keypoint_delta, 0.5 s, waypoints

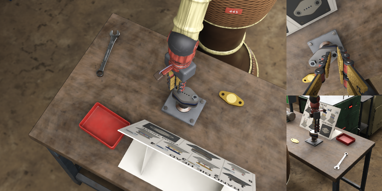R 85 1219 594, 0 100 0, -63 0 78, 16. Camera 1356, -2 91 42, 100 2 0

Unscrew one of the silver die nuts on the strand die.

R500501501500499509500499490
